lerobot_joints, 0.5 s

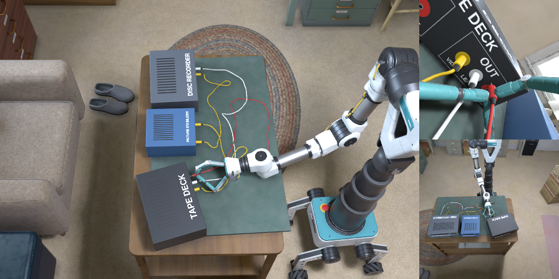R joints 10 -6 -12 68 -87 -11 147, 745 -65 59, 98 4 -21, 14 -87 46, 6, tips 0 -6 165, 13 7 166, -6 3 166. Torso joints 435. Base. Camera 795 768 1785, -7 -50 -86, -99 10 2
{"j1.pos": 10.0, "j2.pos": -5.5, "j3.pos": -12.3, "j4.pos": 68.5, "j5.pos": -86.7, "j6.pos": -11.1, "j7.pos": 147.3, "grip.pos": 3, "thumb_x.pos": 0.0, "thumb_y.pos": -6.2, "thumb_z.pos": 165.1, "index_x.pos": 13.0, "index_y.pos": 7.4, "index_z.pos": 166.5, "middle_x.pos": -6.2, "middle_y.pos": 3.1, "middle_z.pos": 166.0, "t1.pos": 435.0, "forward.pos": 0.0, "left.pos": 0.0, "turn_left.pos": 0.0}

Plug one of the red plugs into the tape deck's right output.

{"j1.pos": 9.2, "j2.pos": -2.4, "j3.pos": -16.7, "j4.pos": 71.5, "j5.pos": -67.3, "j6.pos": -13.0, "j7.pos": 131.0, "grip.pos": 0, "thumb_x.pos": 0.0, "thumb_y.pos": -1.3, "thumb_z.pos": 162.7, "index_x.pos": 5.1, "index_y.pos": 3.2, "index_z.pos": 162.3, "middle_x.pos": 0.8, "middle_y.pos": -1.1, "middle_z.pos": 161.9, "t1.pos": 433.2, "forward.pos": -0.5, "left.pos": -0.7, "turn_left.pos": -0.1}
